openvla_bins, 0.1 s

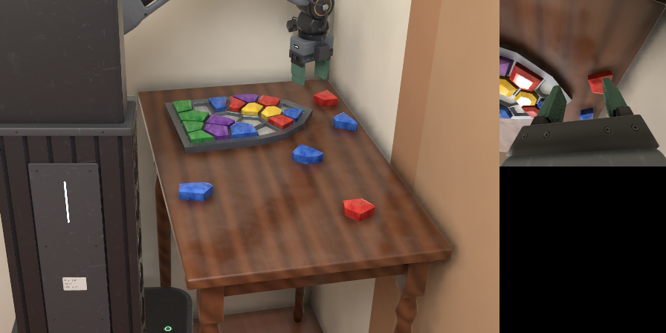R 146 -222 2035, -3 86 50, 80 -28 52, 61. Base. Camera 1680, 3 -86 -50

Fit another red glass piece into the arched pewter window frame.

139 132 132 127 120 123 166 128 128 128
